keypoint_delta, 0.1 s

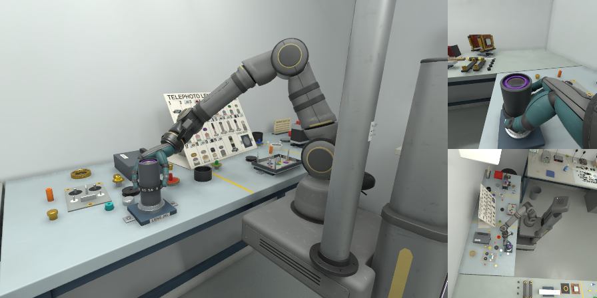R -172 240 534, 13 71 -69, -98 2 -17, 35, tips 14 8 105, 13 72 106, 5 38 52. Base. Camera 314, 0 27 96, 100 -2 0

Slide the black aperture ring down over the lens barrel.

R501528499485502498514501504t500512499i501488500m500500501 B500500500
